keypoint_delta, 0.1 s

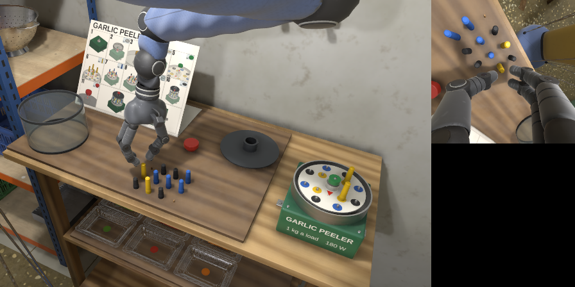R -158 658 750, -11 98 -15, -86 -17 -48, 21, tips 0 -22 176, 15 22 178, -15 21 178. Camera 752, 4 63 78, 100 -7 0

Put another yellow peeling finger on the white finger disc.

R500507500504501503496499499t500500500i500500500m500500500
